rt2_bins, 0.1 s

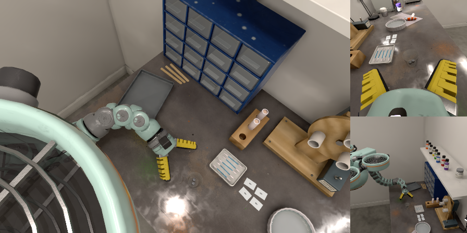R 302 -450 68, -61 -68 -42, -75 66 2, 87. Camera 171 -402 699, 42 -4 -91, -1 -100 4

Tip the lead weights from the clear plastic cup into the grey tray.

0 124 125 124 128 128 128 62
